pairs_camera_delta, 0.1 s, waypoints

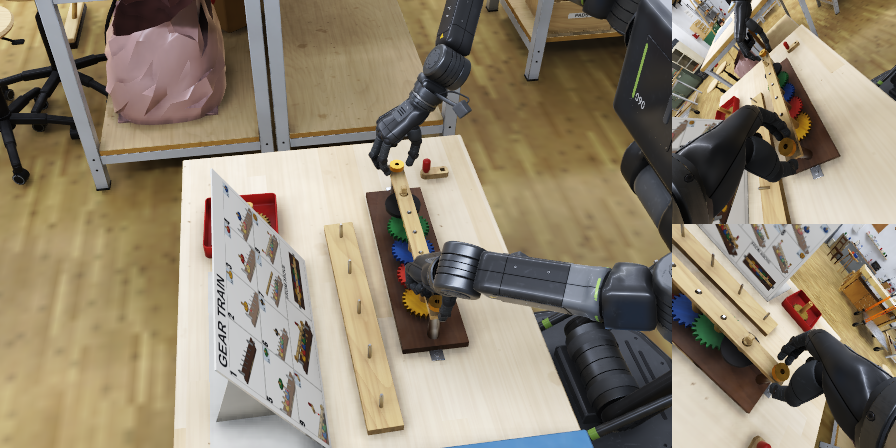R 126 -124 1522, 2 71 70, -93 28 -25, 38, tips 15 20 124, 24 73 126, 6 73 126, -10 40 66, -21 40 60. L 173 133 1258, 1 72 69, 22 68 -70, 38, tips 15 -20 125, 24 -73 126, 6 -74 125, -10 -40 66, -22 -39 60. Base. Camera 1084, -2 -72 -70

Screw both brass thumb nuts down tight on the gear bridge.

R: position x=+0 y=+0 z=+0 grip=-18 thumb thumb_x=+0 thumb_y=+11 thumb_z=+0 index index_x=+0 index_y=-12 index_z=+0 middle middle_x=+0 middle_y=-12 middle_z=+0 ring ring_x=+0 ring_y=+0 ring_z=+0 little little_x=+0 little_y=+0 little_z=+0 | L: position x=+0 y=+0 z=+0 grip=-18 thumb thumb_x=+0 thumb_y=-12 thumb_z=+0 index index_x=+0 index_y=+12 index_z=+0 middle middle_x=+0 middle_y=+11 middle_z=+0 ring ring_x=+0 ring_y=+0 ring_z=-1 little little_x=+0 little_y=+0 little_z=+0 | base forward=-1 left=+0 turn_left=+0.0
